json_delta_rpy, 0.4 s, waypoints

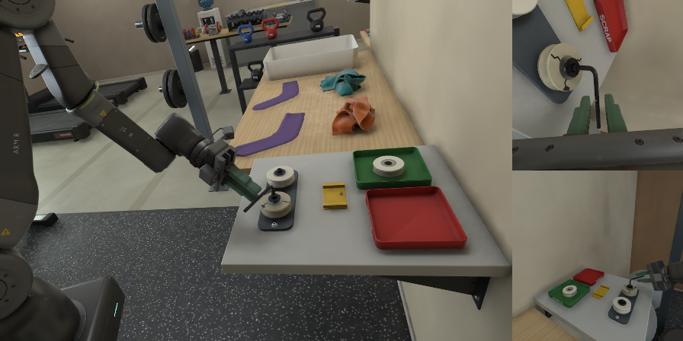R 520 113 89, 58 -64 -50, 30 -40 87, 19. Camera 495 -420 467, 7 85 -52, 96 -19 -19

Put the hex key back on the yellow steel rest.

{"arm": {"position": {"x": 7.4, "y": -7.8, "z": -5.1}, "rotation": {"roll": 0.0, "pitch": -0.1, "yaw": 0.1}}}
